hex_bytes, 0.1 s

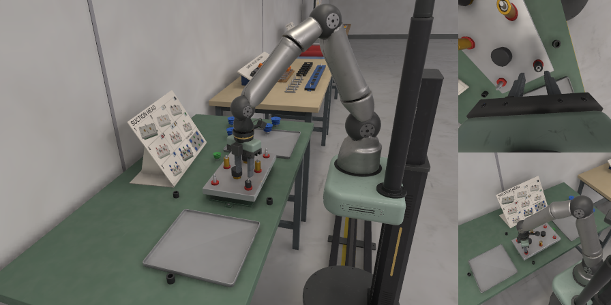R 24 572 1032, -1 100 0, 74 1 -67, 40. Base. Camera 700, -2 44 90, 100 5 0

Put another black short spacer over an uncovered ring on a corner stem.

7766F67E2800800800A3F800800800
